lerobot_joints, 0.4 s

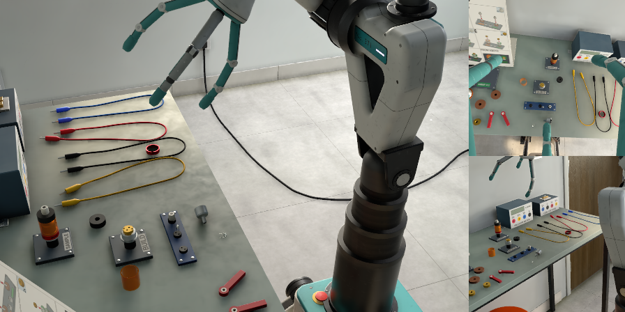R joints 136 13 -86 100 -89 97 21, 503 80 339, 64 -6 -77, -34 -92 -21, 160, tips 0 -86 200, 75 43 200, -75 43 200. Torso joints 274. Camera 668 879 766, -27 -77 -57, -94 33 0
{"j1.pos": 135.8, "j2.pos": 12.8, "j3.pos": -86.5, "j4.pos": 100.2, "j5.pos": -89.4, "j6.pos": 97.1, "j7.pos": 20.8, "grip.pos": 92, "thumb_x.pos": 0.0, "thumb_y.pos": -86.4, "thumb_z.pos": 199.8, "index_x.pos": 75.0, "index_y.pos": 43.2, "index_z.pos": 199.9, "middle_x.pos": -75.0, "middle_y.pos": 43.2, "middle_z.pos": 199.9, "t1.pos": 274.4}

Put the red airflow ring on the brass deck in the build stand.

{"j1.pos": 131.4, "j2.pos": 24.8, "j3.pos": -85.8, "j4.pos": 105.0, "j5.pos": -84.1, "j6.pos": 97.9, "j7.pos": 24.3, "grip.pos": 74, "thumb_x.pos": 0.0, "thumb_y.pos": -68.6, "thumb_z.pos": 199.8, "index_x.pos": 60.5, "index_y.pos": 35.1, "index_z.pos": 199.9, "middle_x.pos": -60.5, "middle_y.pos": 35.1, "middle_z.pos": 199.9, "t1.pos": 274.3}
